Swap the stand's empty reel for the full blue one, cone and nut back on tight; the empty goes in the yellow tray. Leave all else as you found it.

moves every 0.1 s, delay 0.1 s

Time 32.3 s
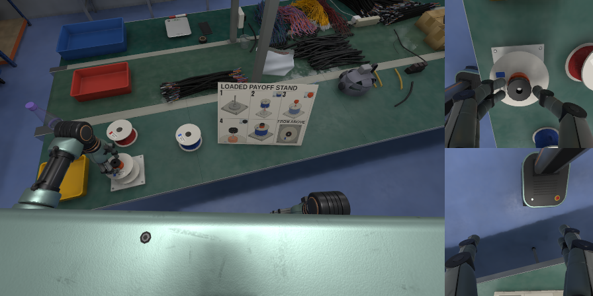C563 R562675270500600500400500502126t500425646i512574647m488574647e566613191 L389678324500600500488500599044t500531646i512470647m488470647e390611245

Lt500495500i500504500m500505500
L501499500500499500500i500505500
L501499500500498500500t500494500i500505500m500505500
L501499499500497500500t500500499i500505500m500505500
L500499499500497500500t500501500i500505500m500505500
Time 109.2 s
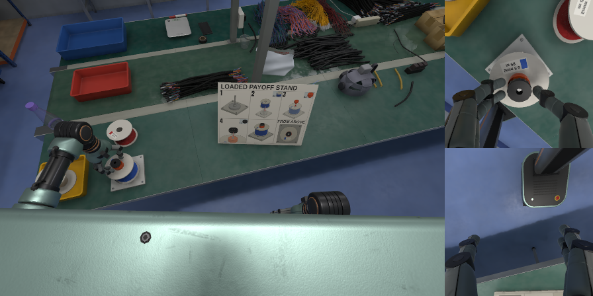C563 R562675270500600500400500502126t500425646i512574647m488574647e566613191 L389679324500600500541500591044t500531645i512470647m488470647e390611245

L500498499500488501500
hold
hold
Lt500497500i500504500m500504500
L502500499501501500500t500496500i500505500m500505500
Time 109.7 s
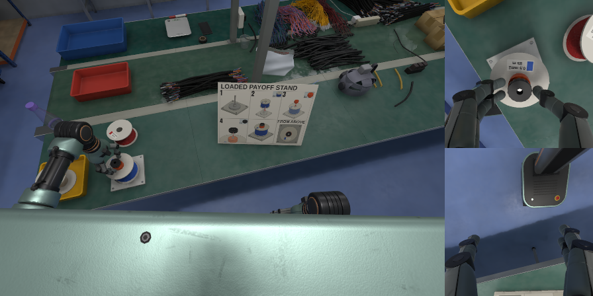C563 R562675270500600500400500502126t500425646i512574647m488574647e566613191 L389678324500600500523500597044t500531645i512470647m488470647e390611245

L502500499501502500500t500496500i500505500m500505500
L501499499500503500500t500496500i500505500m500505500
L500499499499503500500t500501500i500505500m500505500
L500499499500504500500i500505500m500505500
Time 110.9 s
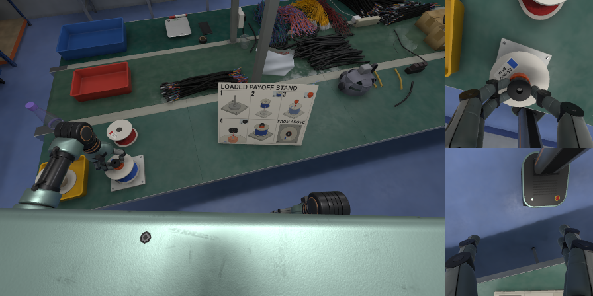C563 R562675270500600500400500502126t500425646i512574647m488574647e566613191 L389679324500600500592501540030t500526645i512478647m488480646e390611245

L501499500500555500500
L502498500500554500500t500476491i500521492m500520492
L502498499500555500500t500477492i500520493m500519493
L502499499500555499500t500476491i500521492m500520492
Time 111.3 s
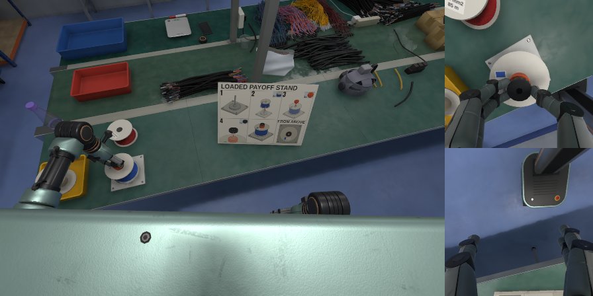C563 R562675270500600500400500502126t500425646i512574647m488574647e566613191 L389679324500600499592500460030t500526645i512478647m488480646e390611245

L502498499500555499500t500474489i500523491m500522491
L502498499500554500500t500471487i500525490m500524490
L503498498500555500500
L503498498500554500500
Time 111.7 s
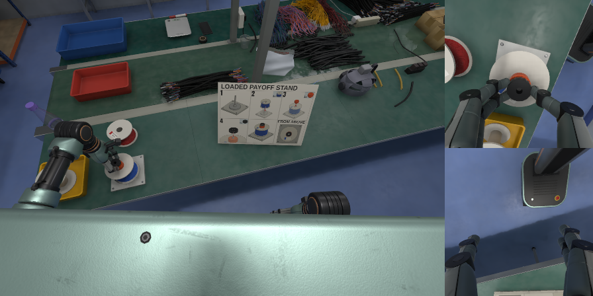C563 R562675270500600500400500502126t500425646i512574647m488574647e566613191 L389679324500600500533500406029t500526645i512478647m488480646e390611245

L502498498499555500500
L502498498499554500500
L502498498499554500500
L502498497499555500500
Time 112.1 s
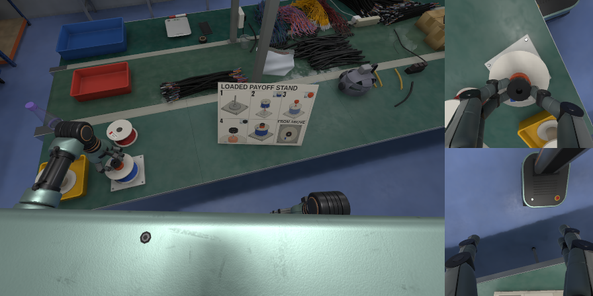C563 R562675270500600500400500502126t500425646i512574647m488574647e566613191 L389679324499600500454500411029t500525645i512478647m488480646e391611245

L502498497500555500500
L502498497500555500500
L501498497499556500500
L501498497499555500500
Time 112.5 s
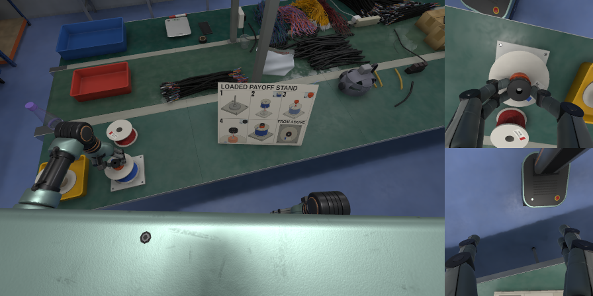C563 R562675270500600500400500502126t500425646i512574647m488574647e566613191 L389679324500600501404500472029t500526645i512478647m488480646e390611245

L501498497500555501500
L500498497500555501500
L500498497500555500500
L500498497500555500500
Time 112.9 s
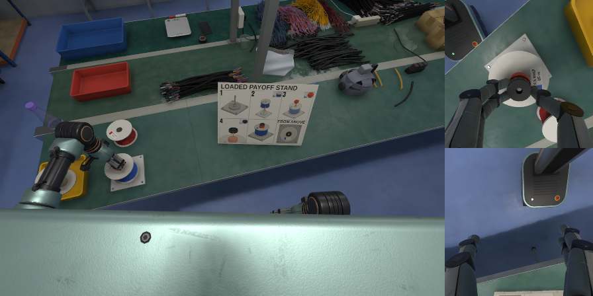C563 R562675270500600500400500502126t500425646i512574647m488574647e566613191 L389679324500600500414500552029t500525645i512478647m488480646e390611245

L500498497500555501500
L500498498500551501500
L500497498500532501500
hold
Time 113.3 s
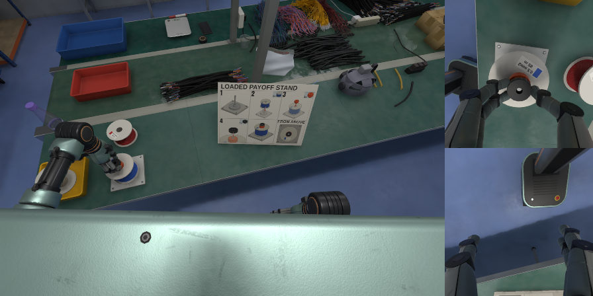C563 R562675270500600500400500502126t500425646i512574647m488574647e566613191 L389679324500600500477500597029t500526645i512478647m488480646e390611245

L499498499500502500500t500474489i500523491m500522491
Lt500471488i500525490m500524490
hold
Lt500478492i500519493m500518493
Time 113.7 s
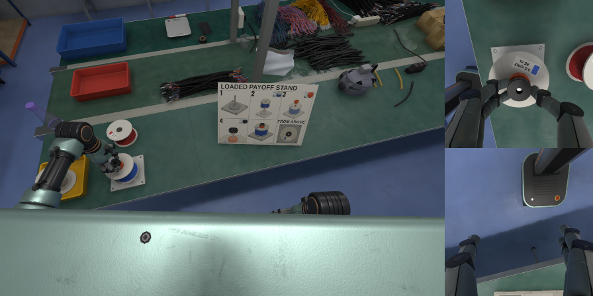C563 R562675270500600500400500502126t500425646i512574647m488574647e565613191 L389679324500600500488500599029t500526645i512478647m488480646e390611245

L500498498500499501500t500492498i500507498m500506498
L500499498500497501500t500501500i500499500m500499500
L499499499500493500500t500502500i500498500m500498500
L499499499500487500500t500502500i500497500m500497500
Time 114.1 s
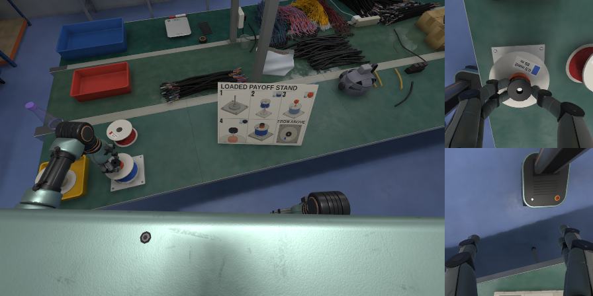C563 R562675270500600500400500502126t500425646i512574647m488574647e566613191 L389679324500600500485500599033t500528645i512477647m488479647e390612245

L500499499501470500500t500503500i500496500m500496500
L501499499501453500500t500505500i500494500m500492500
L501499499500446500500t500505500
L501499499500445500500t500501500m500496500
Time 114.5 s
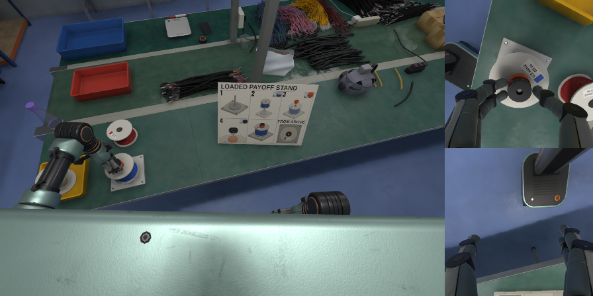C563 R562675270500600500400500502126t500425646i512574647m488574647e566613191 L389679324500600500438500578043t500532645i512472647m488472647e390611245

L501499500500444500500t500498500
L500499500500445500500
L500499499500445500500
L501499499500445500500
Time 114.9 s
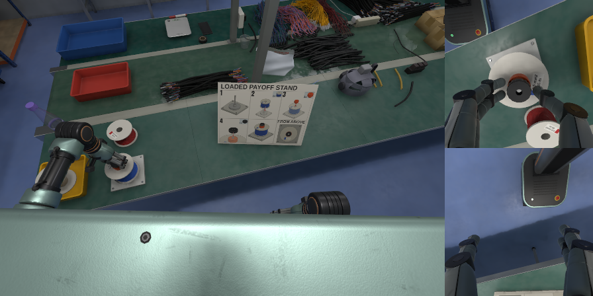C563 R562675270500600500400500502126t500425646i512574647m488574647e566613191 L389679324500600500400500506044t500531645i512470647m488470647e390611245

L501499499500445500500
L501499500500445500500
L501499500500444500500
L501499499500443500500
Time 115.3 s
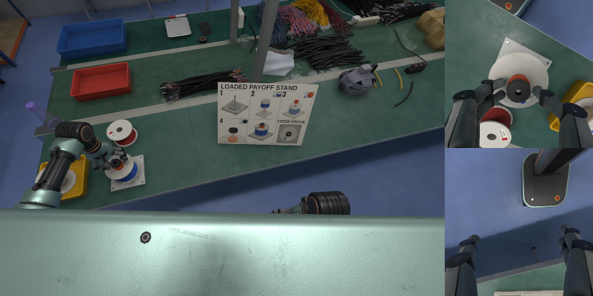C563 R562675270500600500400500502126t500425646i512574647m488574647e566613191 L389679324500600500428499431044t500531645i512470647m488470647e390611245

L500499499500445500500
L500499499500445501500
L500499500500444501500
L501499500501444500500
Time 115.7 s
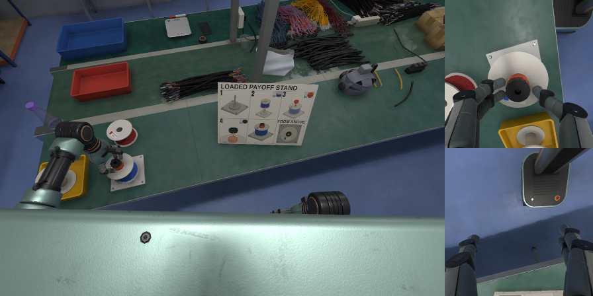C563 R562675270500600500400500502126t500425646i512574647m488574647e566613191 L389679324500600499502499400044t500531645i512470647m488470647e390612245

L501499499501444500500
L501499499500444500500
L501499499500445500500
L501499499500444500500
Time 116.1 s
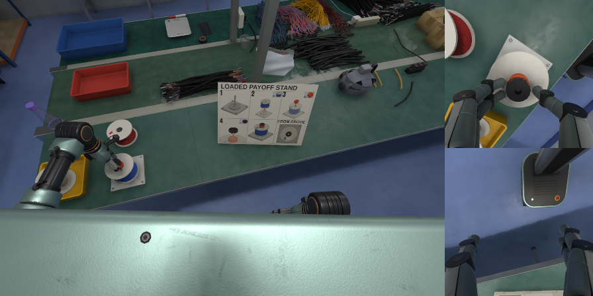C563 R562675270500600500400500502126t500425646i512574647m488574647e566613191 L389679324500600499576500435044t500531645i512470647m488470647e390611245

L500499499500444500500
L500498500500443500500
L500499500500445501500
L501499499500445501500
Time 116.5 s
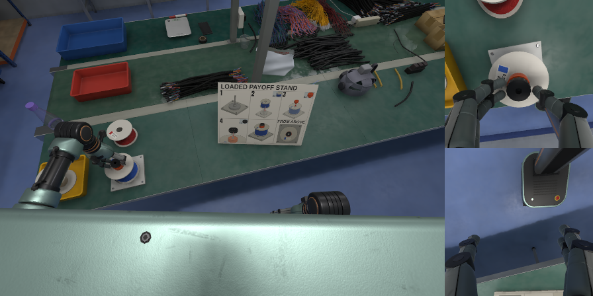C563 R562675270500600500400500502126t500425646i512574647m488574647e566613191 L389679324500600500599500513044t500531645i512470647m488470647e390611245

L501499499500446500500
L501499499501445500500
L500499500501443500500
L500499499500448500500
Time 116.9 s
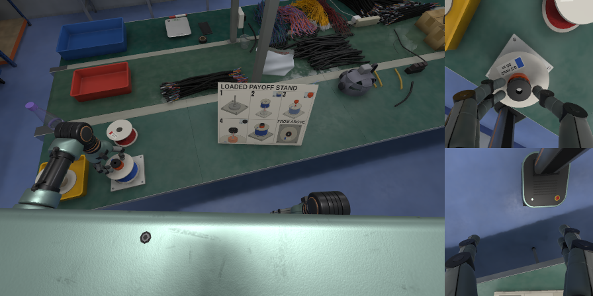C563 R562675270500600500400500502126t500425646i512574647m488574647e566613191 L389679324500600500558500581044t500531645i512470647m488470647e390611245

L500499499499467500500
L501499499500488500500
hold
hold
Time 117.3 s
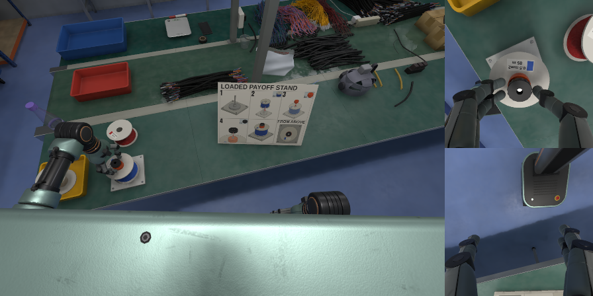C563 R562675270500600500400500502126t500425646i512574647m488574647e566613191 L389679324500600500521500598044t500531645i512470647m488470647e390611245

L500498500500501501500t500496500i500505500m500505500
L499498500500502501500t500495500i500506500
L500498500500502500500t500495500m500506500
L500499499500502500500t500501500i500506500m500506500
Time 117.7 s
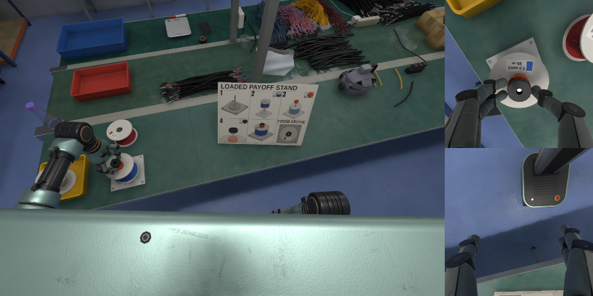C563 R562675270500600500400500502126t500425646i512574647m488574647e566613191 L389679324500600500523500597037t500528645i512474647m488474647e390611245

L500499499500503500500t500501500i500506500m500506500
L501499499500505500500i500506500m500501500
L501499499500510500500t500492498i500504498m500504498
L501499500500519500500t500480493i500512495m500512495
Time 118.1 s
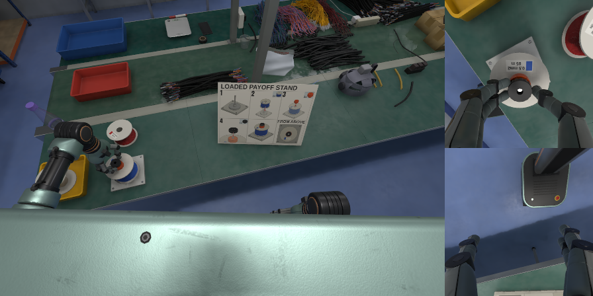C563 R562675270500600500400500502126t500425646i512574647m488574647e566613191 L389679324500600500529500596034t500529646i512478647m488478647e390611245

L501499500500534500500t500476491i500515494m500516494
L501498499500547500500i500516494
L501498499500554500500t500478492m500516494
L501498499500555500500t500477492i500517494m500517494
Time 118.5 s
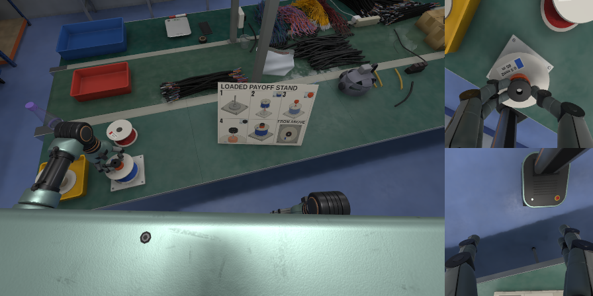C563 R562675270500600500400500502126t500425646i512574647m488574647e566613191 L389679324500600500575500566030t500526645i512479646m488479646e390611245

L501498499501555500500t500475491i500518493m500518494
L501498499501556500500i500519493
L501498498500555500500t500473489i500521492m500521492
L501498498500555500500t500471487i500523491m500523491
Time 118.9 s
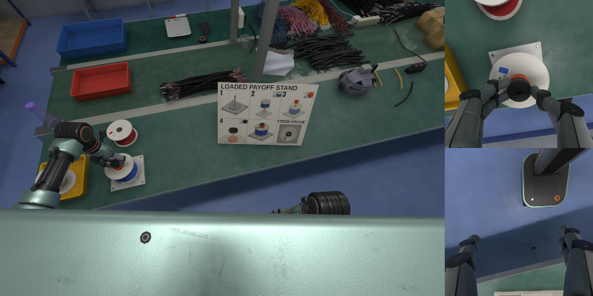C563 R562675270500600500400500502126t500425646i512574647m488574647e566613191 L389679324500600501599500489030t500526645i512479646m488479646e390611245

L500498498500554500500
L500498498500554500500
L500498498500555500500
L500498498500554500500
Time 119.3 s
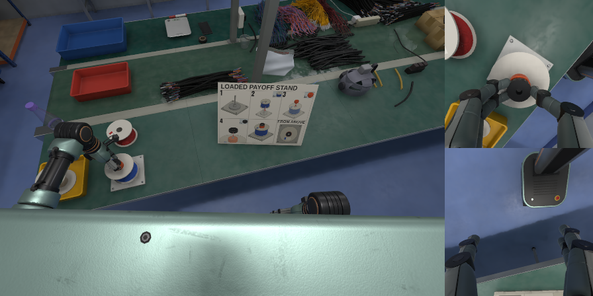C563 R562675270500600500400500502126t500425646i512574647m488574647e566613191 L389679324500600500561500421029t500525644i512479646m488479646e390611244

L500498498500555500500
L500498498500555500500
L500498498500555501500
L500497498500556501500
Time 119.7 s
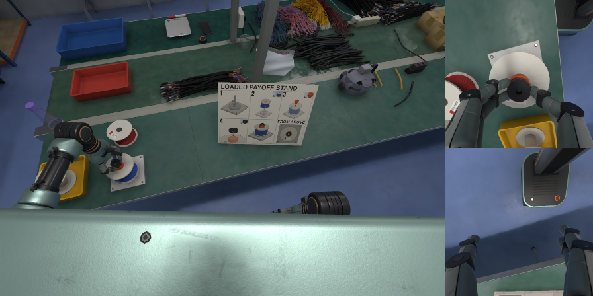C563 R562675270500600500400500502126t500425646i512574647m488574647e566613191 L389679324501600500484501401029t500525644i512479646m488479646e390611244

L500497498500555500500
L500498498500555500500
L500497498500555501500
L500497498500555501500
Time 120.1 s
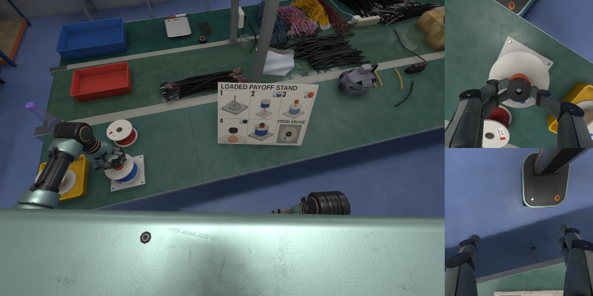C563 R562675270500600500400500502126t500425646i512574647m488574647e566613191 L389679324501600500417501445029t500525644i512479646m488479646e390611244

L500497499500555501500
L500497498500555501500
L500497498500554501500
L500497499500554500500
